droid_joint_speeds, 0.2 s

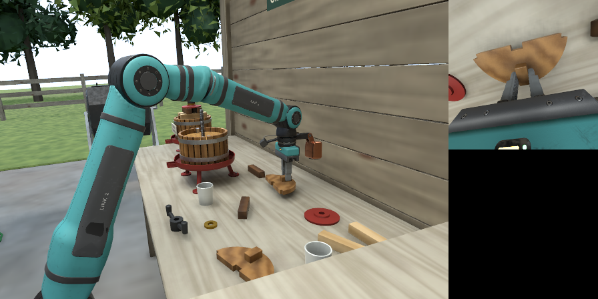R joints 3 21 91 0 69 25, 842 -40 55, 0 0 -100, 47 88 0, 21. Camera 2 -716 457, 61 75 -26, 77 -64 -5

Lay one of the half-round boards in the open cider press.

[-0.15, -0.10, -0.26, 0.00, 0.36, 0.15, 1.00]
